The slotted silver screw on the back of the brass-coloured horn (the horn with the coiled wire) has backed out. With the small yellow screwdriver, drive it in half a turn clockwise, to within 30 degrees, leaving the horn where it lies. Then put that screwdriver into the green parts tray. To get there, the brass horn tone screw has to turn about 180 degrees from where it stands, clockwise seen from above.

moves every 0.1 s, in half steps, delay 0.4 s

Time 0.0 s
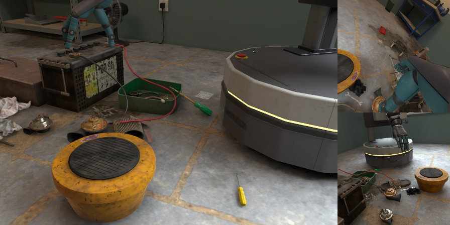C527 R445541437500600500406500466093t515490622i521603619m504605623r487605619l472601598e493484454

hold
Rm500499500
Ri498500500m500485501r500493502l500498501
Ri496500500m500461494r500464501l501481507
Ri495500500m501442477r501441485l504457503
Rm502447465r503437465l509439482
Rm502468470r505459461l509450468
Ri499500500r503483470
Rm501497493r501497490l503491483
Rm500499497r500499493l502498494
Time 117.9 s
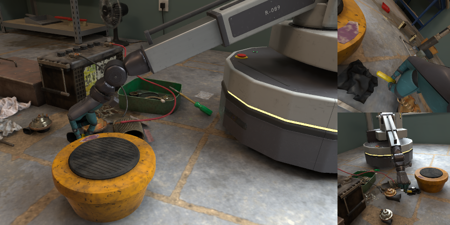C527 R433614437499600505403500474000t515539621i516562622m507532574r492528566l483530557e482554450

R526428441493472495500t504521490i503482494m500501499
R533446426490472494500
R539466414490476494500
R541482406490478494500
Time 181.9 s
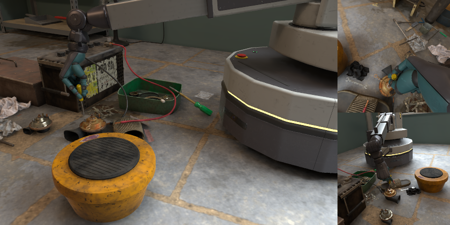C527 R429588462551584480414548482000t517547620i526560622m505540617r492529564l483531556e452529480

hold
hold
hold
R498502501
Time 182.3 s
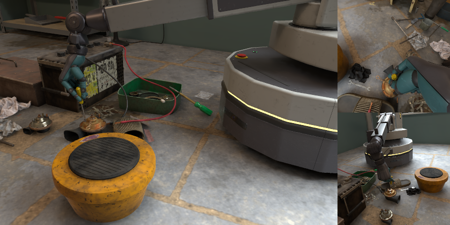C527 R429589459553581475415551486000t517547620i526560622m505540617r492529564l483531556e451530479

hold
R497502499
R497502499
R498504501
hold
R500502500
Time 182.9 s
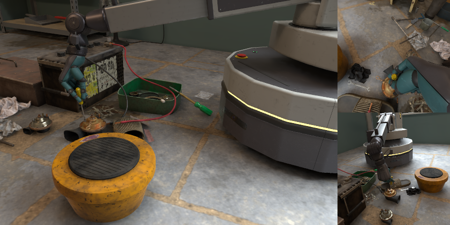C527 R429590459553581475415551486000t517547620i526560622m505540617r492529564l483531556e450531479

R500502500
R500504500
R500500500
Rt496511495i496486496
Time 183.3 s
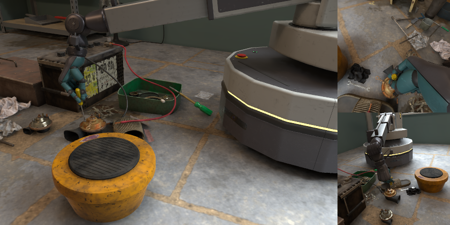C527 R428590459553581475415551486000t517547620i526560622m505540617r492529564l483531556e450531479

hold
hold
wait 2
Rt496510495
hold
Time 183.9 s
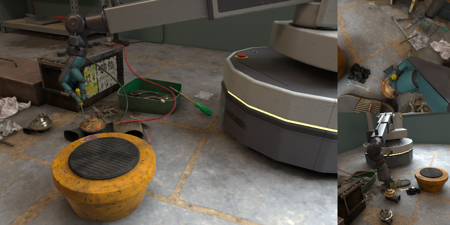C527 R428590459553581475415551486000t517547621i527560622m505540617r492529564l483531556e450532479

R500502500
hold
R500504500t496510494i495486496
Rt496512493i495485495
Rt497514492i495484495
Rt497515492
hold
Ri495484495
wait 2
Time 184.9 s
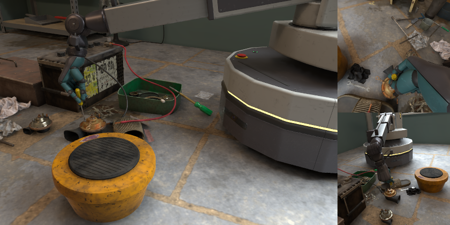C527 R428590459552581475415550486000t517547620i526560622m505539617r492529564l483531556e450532479

R501502502496506502500
R501502506492514502500
R503504510489518501500t496516492
R503504510490518503500
R502504508490520503500
R505504509488520504500
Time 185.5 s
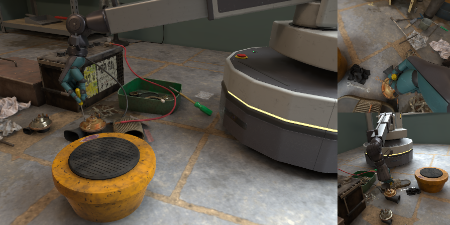C527 R428590460551581472414550488000t517547620i526560622m505539616r492529564l483531556e451532480

R505504509489520506500
R505504506491518505500
R505506504493514504500
hold
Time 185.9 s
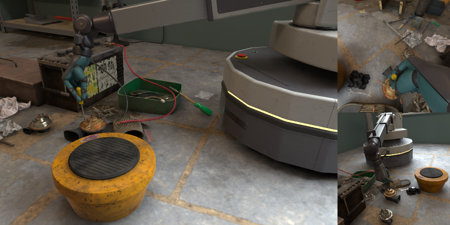C527 R428590461546580461412548495000t517547621i526560622m505539616r492529564l483531556e455533484

hold
R500504500
hold
hold
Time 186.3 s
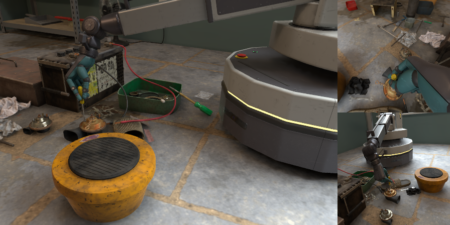C527 R429590462538579451411545503000t516547621i526560622m505539616r492529564l483531556e460535488

R502504499499504498500t498521487i494479492m501511506
R502506499499514498500t500529480i492475490m501506504
R501506497500520500500
R499504498501514502500t500531479i488476489m500503503
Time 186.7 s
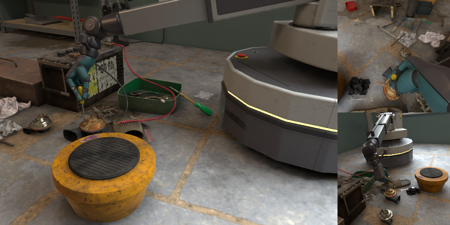C527 R429590462537578450410544503000t516547621i526560622m505539616r492529564l483531556e460535488

Rm501504504
hold
R500506500
Ri492475489m501508504
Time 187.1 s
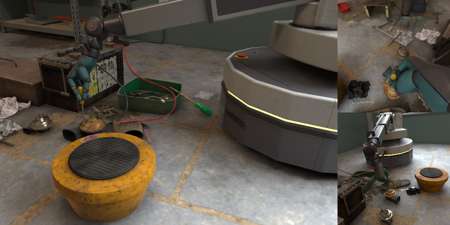C527 R429591462533578447411545512000t517547620i529557622m505539617r492529564l483531556e462535487

Rm501511506
hold
hold
R502506499499496498500
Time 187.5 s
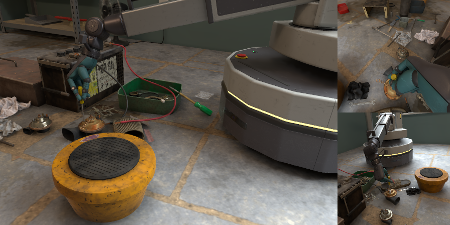C527 R429591462532578447411544512000t516547620i526558622m505537616r492529564l483531556e463535487

R500506500497484499500
R498504501498474501500
R497504504498470501500
R497504504497468499500t501531479i491475489m501512507
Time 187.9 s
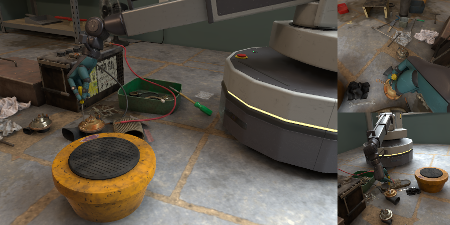C527 R429591462532578447411544512000t516548620i527558622m505537616r492529564l483531556e463535487

R496504502496468500500
R496504502496466500500
R498504501496466500500i490473488
R498502501497470499500
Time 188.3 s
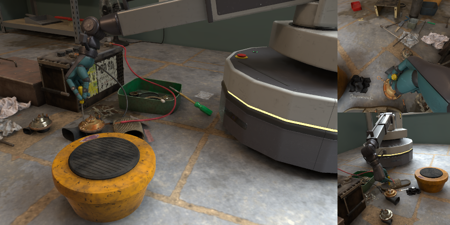C527 R429590463541578452410544495000t516548620i527558622m505537616r492529564l483531556e459535489

R498502501498484501500
R498502501t500527483i491476490
R500502500t499523486i492478491
hold
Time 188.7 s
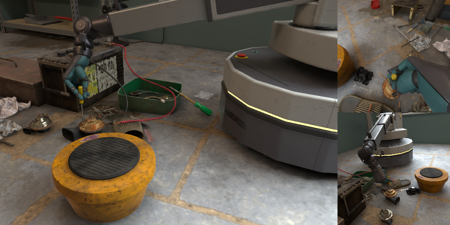C527 R429590463551576461414544473000t516548620i528558622m505538616r492529564l483531556e452536492

hold
hold
R499496498502502499500
R500492496505508497500
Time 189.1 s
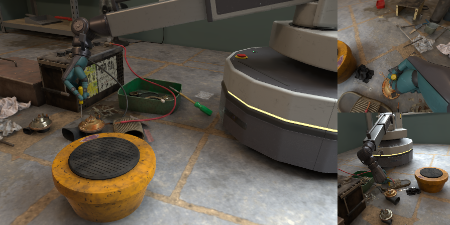C527 R429591464553576463415543469000t516549620i528559622m505538616r492529564l483531556e450537492

R498488492509514495500
R499490489511518494500
R498494488513522495500
R498496488515524494500
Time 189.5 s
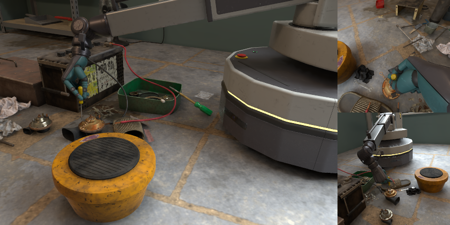C527 R429591464553576463415544470000t516549620i527559622m505538616r492529564l483531556e450536492

R498500488514522493500
R496502488512520494500t500524485i492476490
R496502493510516497500
R499502494508510498500t500523486
